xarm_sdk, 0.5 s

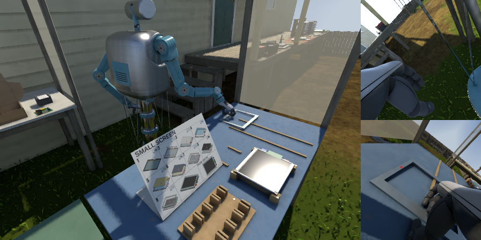R 364 -547 847, 13 -6 -99, -11 -99 5, 22, tips 16 21 106, 17 72 107, 7 44 74. L 90 256 733, 0 0 -100, -98 21 0, 40, tips 15 -19 125, 21 -75 125, 4 -75 126. Base. Camera -843 -1042 1552, 67 55 -50, 62 -79 -4
right.set_servo_cartesian([364.3, -546.7, 847.0, 177.2, -7.9, -5.9])
right.set_gripper_position(192)
right.move_thumb(16.4, 21.2, 106.1)
right.move_index(16.7, 72.1, 107.3)
right.move_middle(6.6, 43.7, 74.3)
left.set_servo_cartesian([90.4, 255.7, 733.4, 180.0, 0.0, -102.4])
left.set_gripper_position(358)
left.move_thumb(15.2, -19.1, 124.6)
left.move_index(21.0, -74.5, 124.9)
left.move_middle(4.2, -74.5, 125.5)
base.move(0.0, 0.0, 0.0)

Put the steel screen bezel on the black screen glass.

right.set_servo_cartesian([364.5, -546.7, 847.1, 177.2, -7.9, -5.9])
right.set_gripper_position(116)
right.move_thumb(17.4, 26.2, 106.1)
right.move_index(17.7, 64.6, 107.3)
right.move_middle(6.7, 43.7, 74.0)
left.set_servo_cartesian([90.4, 255.6, 733.5, 180.0, 0.1, -102.4])
left.set_gripper_position(361)
left.move_thumb(15.4, -18.9, 123.8)
left.move_index(21.0, -74.3, 124.8)
left.move_middle(4.2, -75.0, 125.0)
base.move(0.1, -0.1, 0.0)
